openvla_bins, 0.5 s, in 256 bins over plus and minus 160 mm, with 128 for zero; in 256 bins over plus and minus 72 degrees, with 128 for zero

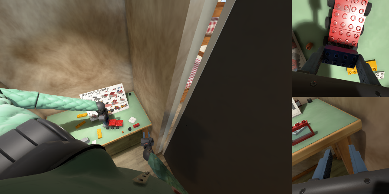R 4 355 942, -8 -44 90, 100 -1 8, 35. L -375 226 931, 0 71 71, 4 71 -71, 63. Base. Head 25 45. Camera 912, 0 -70 -71

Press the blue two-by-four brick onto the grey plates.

128 128 128 128 128 128 80 127 130 129 128 128 128 122 128 128 128 128 128
